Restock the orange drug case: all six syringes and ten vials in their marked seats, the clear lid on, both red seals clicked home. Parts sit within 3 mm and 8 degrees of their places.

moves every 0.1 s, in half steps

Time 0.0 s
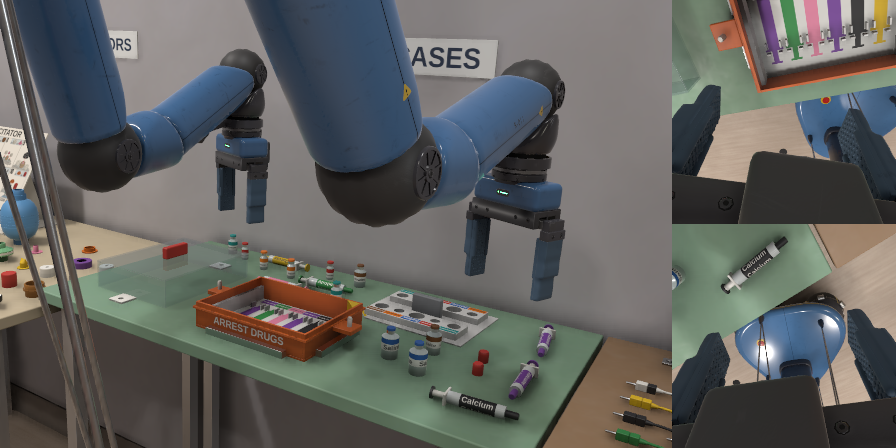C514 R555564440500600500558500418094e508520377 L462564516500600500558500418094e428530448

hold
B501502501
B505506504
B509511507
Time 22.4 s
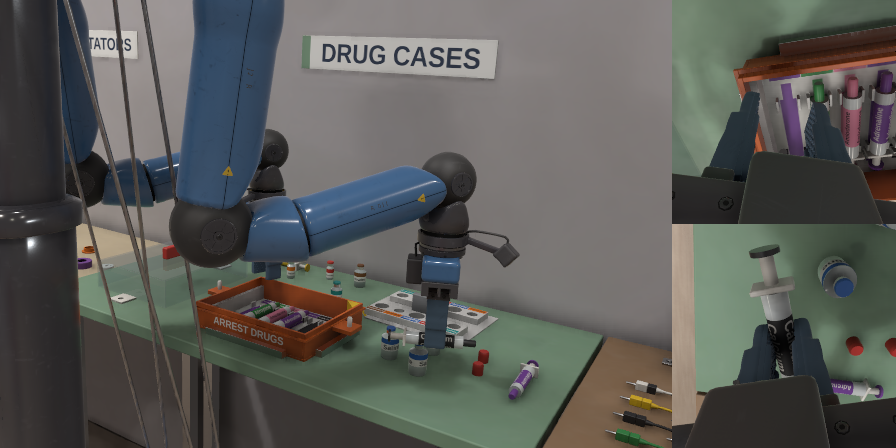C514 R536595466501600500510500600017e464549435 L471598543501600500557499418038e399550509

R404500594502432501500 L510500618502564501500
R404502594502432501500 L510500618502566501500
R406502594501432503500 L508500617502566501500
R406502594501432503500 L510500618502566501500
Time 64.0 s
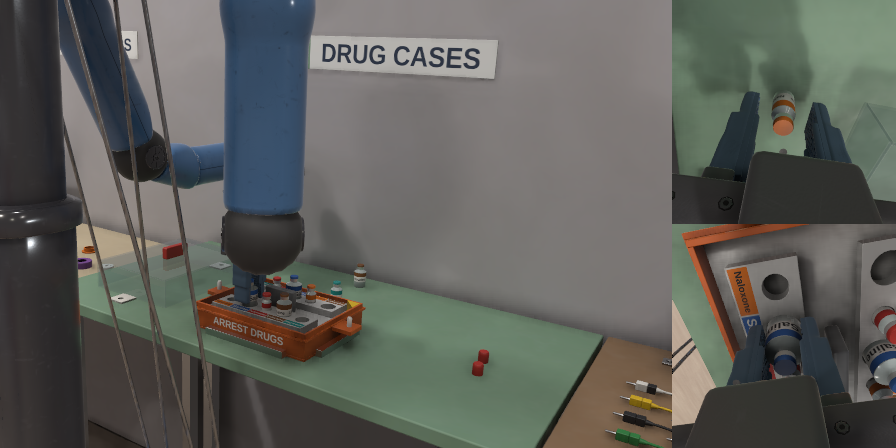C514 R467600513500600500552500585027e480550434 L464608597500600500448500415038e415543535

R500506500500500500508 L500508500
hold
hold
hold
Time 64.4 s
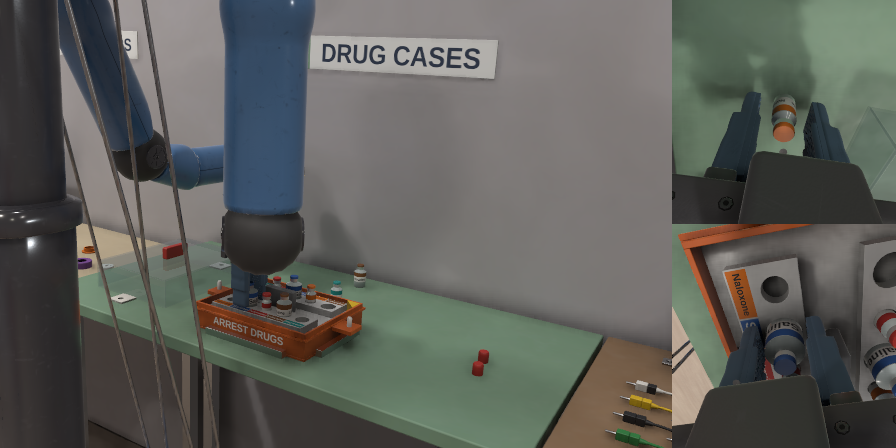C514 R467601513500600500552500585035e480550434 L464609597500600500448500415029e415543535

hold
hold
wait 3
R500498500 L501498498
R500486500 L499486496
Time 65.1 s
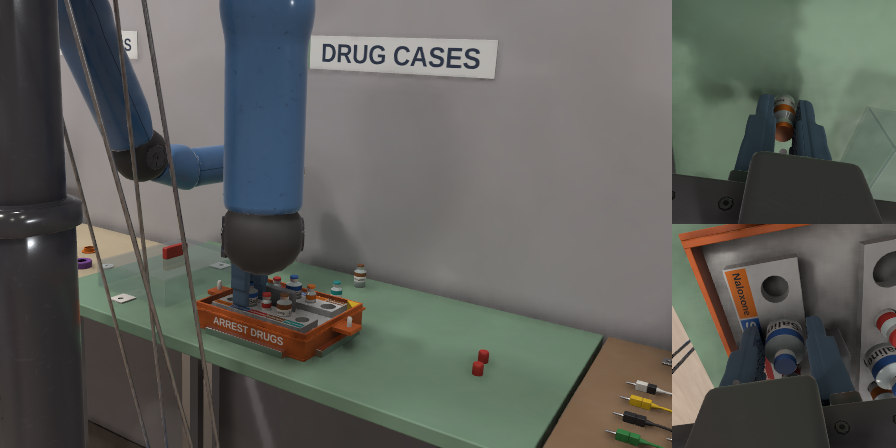C514 R467601513500600500552500585035e480550434 L464609597500600500448500415017e415543535

R500470500 L499470491
R504452501 L499448472
R514442503500502500507 L496434446
R538456511 L492444415
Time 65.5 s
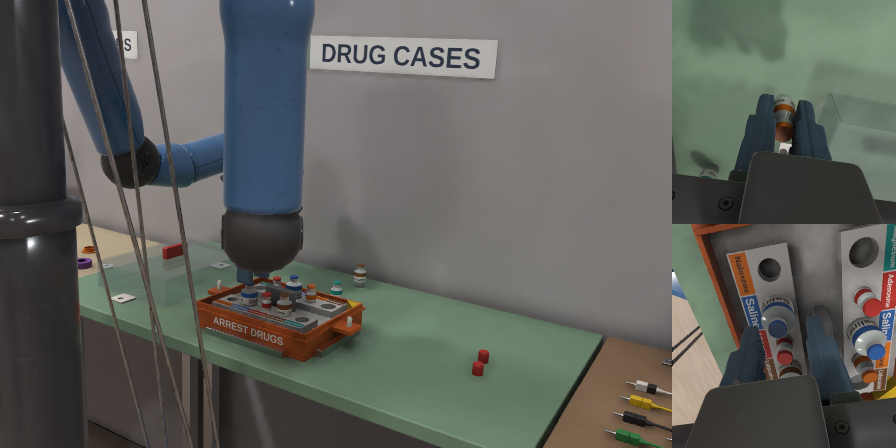C514 R468591513500600500553500585035e480550436 L464599591500600500448500415017e412545529

R562478522 L490466389
R584492540 L491486374
R598498559 L490496370
R598504576 L489500367
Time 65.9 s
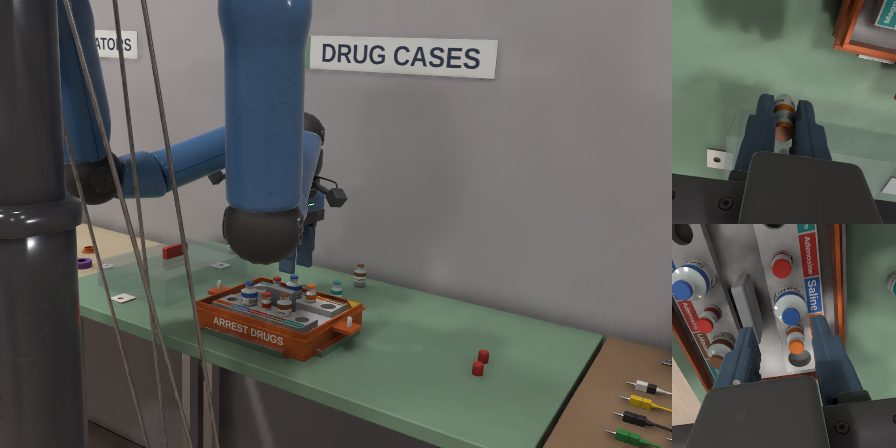C514 R489588524499600500553501585042e479550445 L462594560500600501448500415017e402549514

R591510586 L489502367
R575526589 L489502367
R556542583 L488502369
R536540561 L489504380
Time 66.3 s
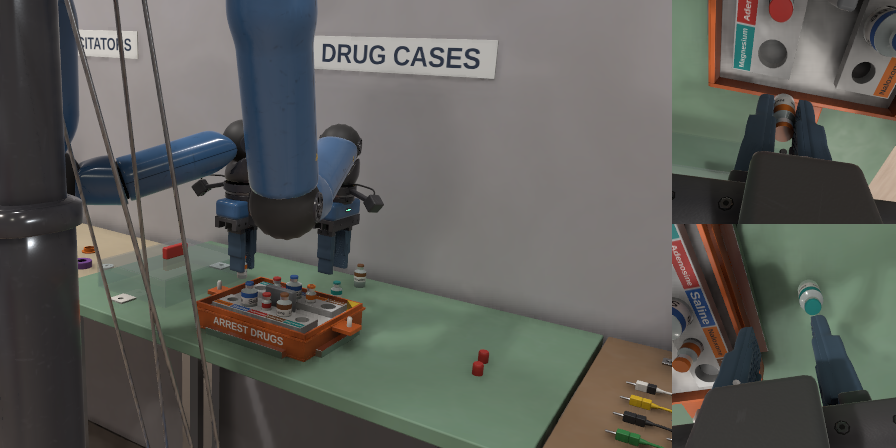C514 R503595543499600499553501585042e484547465 L460594531500600501447500415017e388550504

R520530541 L491506397
R508516520 L493508428
L496508456
R498502499 L499506478
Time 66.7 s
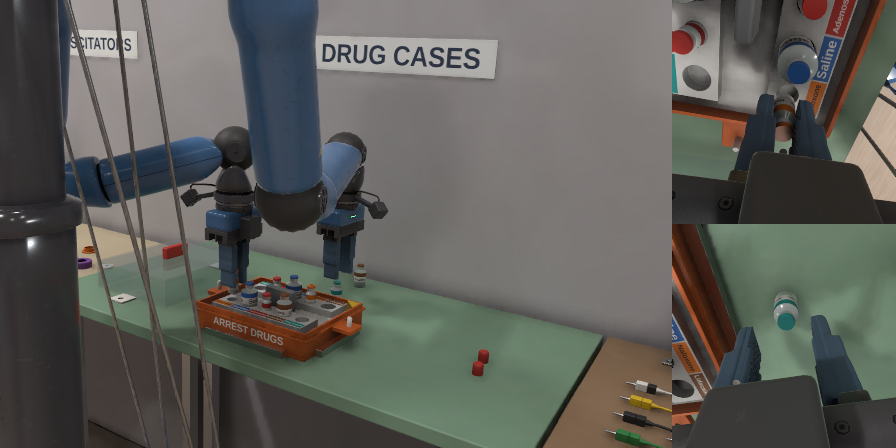C514 R505598546500600500553500585042e486546469 L459595518500600500447500415017e382550504

hold
hold
hold
R499512504 L500504500
R500528506 L498510499
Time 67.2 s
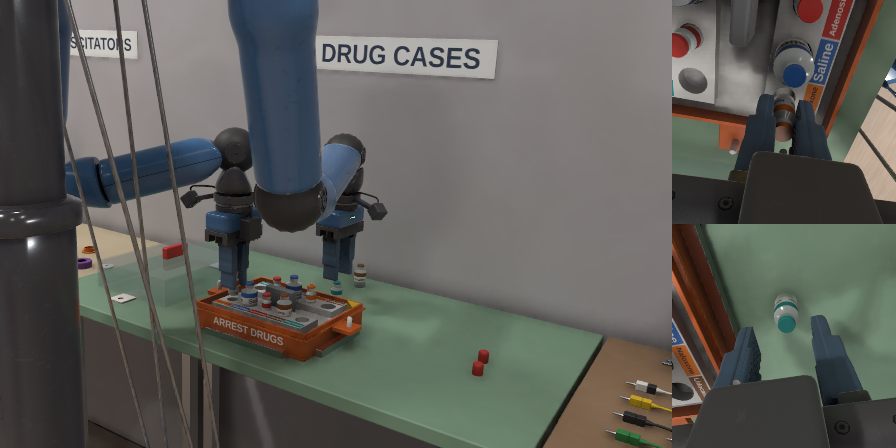C514 R505599547500600500553500585042e486546469 L459596517500600500448500415017e381550504

R501540504 L498516499
R499542502 L500520500
R500532500 L500520500
R500520500500498500473 L500516500501500498510
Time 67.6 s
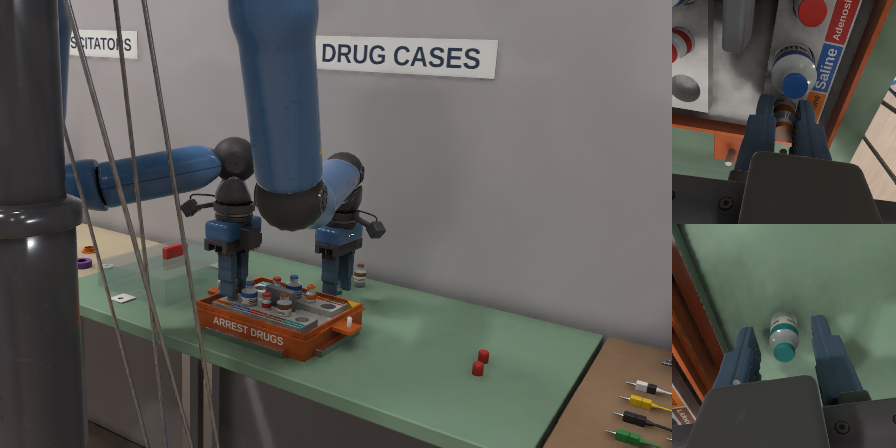C514 R505608547500600500553500585042e486545470 L459600517500600500447500415017e381549504

R500510500 L500508500501500498508
hold
hold
hold
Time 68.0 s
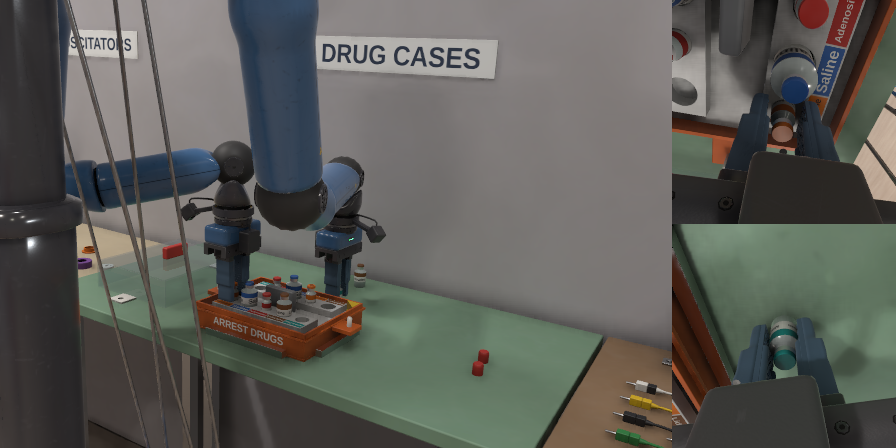C514 R505609547500600500552500585021e486545470 L459601517500600500447500415025e380549504

hold
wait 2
R498496499 L500496500
R498484495 L500484500
R496468486 L499470504500500500517
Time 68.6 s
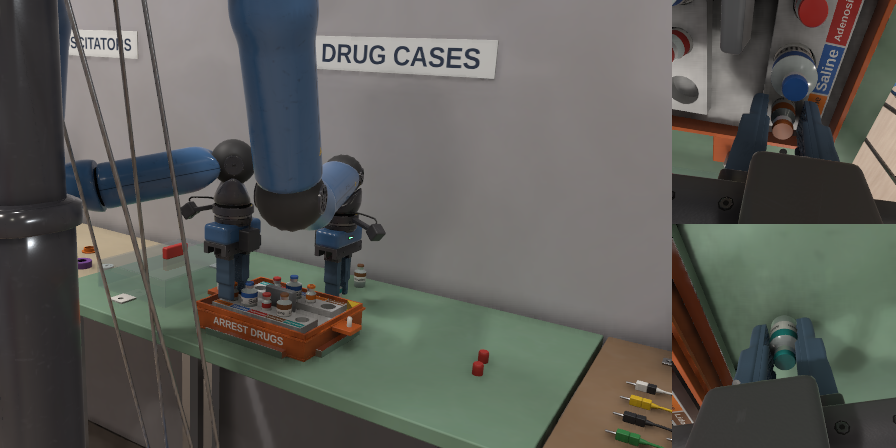C514 R505608547500600500552500585021e486546469 L459600517501600500447500415025e380549504

R489444464 L496456518
R481422438 L496448537
R472422410500500500500 L493462563
R465436388 L488484589
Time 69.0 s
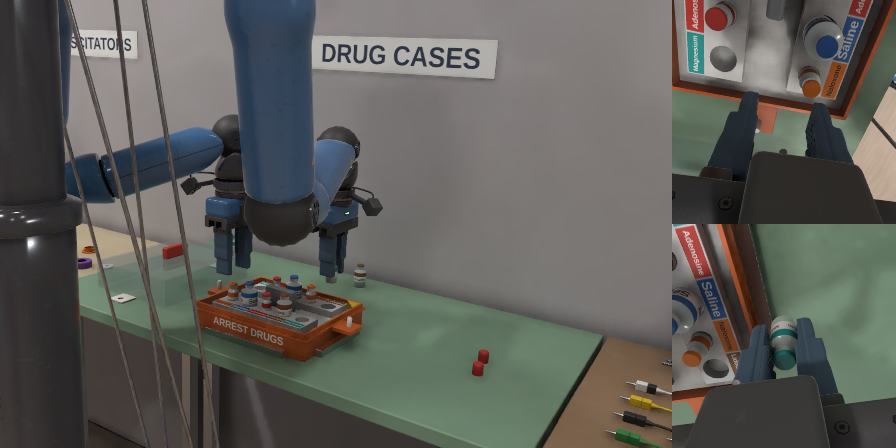C514 R501593534500600501552499585021e483549457 L458590526501600500447500415042e383550503

R462462379 L485496605
R464488379 L484500613
R467516389 L483500617
R471536405 L484500619
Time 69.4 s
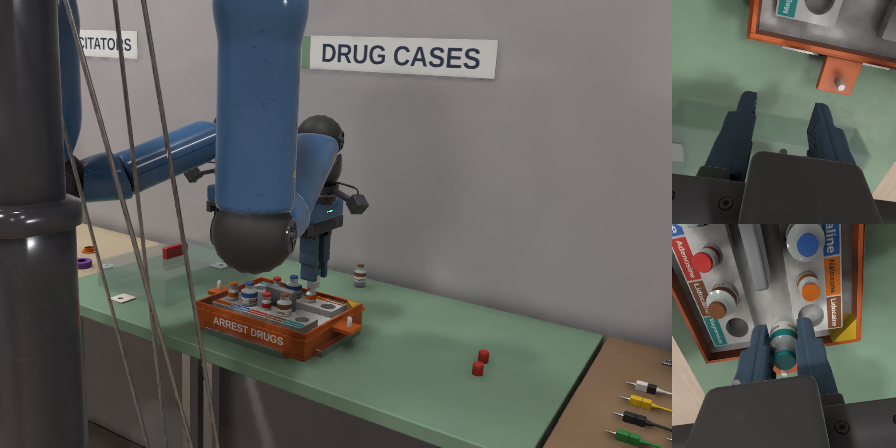C514 R493589508500600500552500585021e477550432 L454590550501600499447500415042e391550505

R479538433 L484502619
R487530459 L484502619
R495516483 L484502619
L486502620
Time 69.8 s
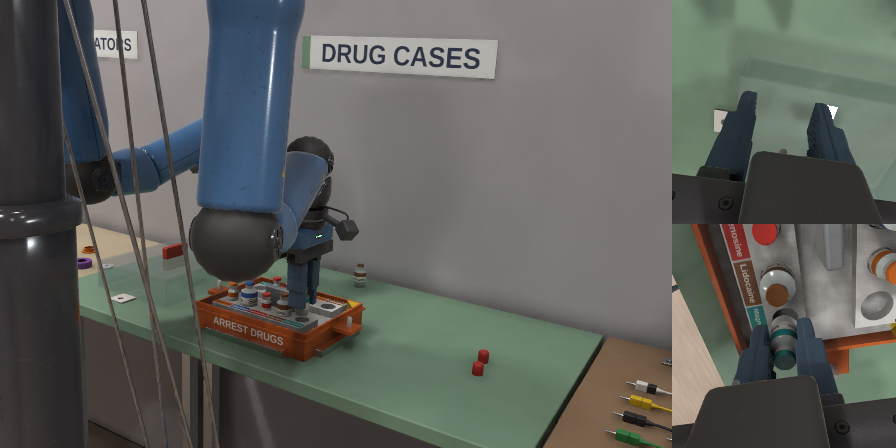C514 R490596497500600500552500585021e474548420 L450590576501600499447500415042e401549516

L486506620
R500500500 L484510619
L484518619
L485524616
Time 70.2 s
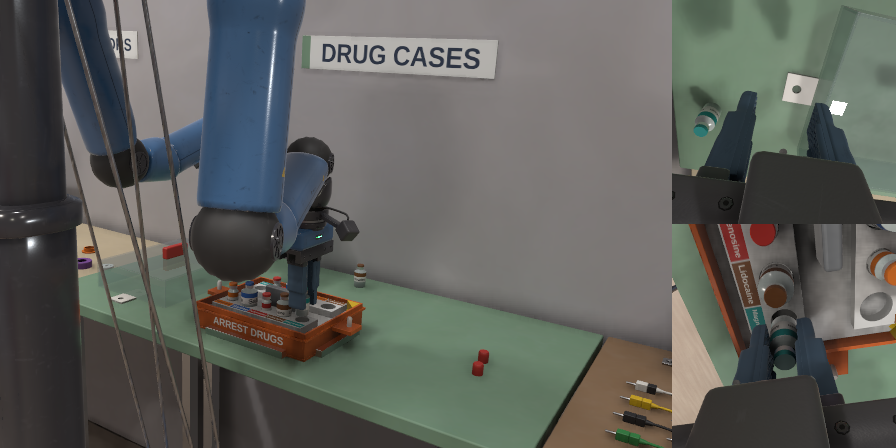C514 R490596498500600500552500585021e474548420 L447592600501600499447500415042e408545534

L485526603
L487526591
L492520565
L498510537
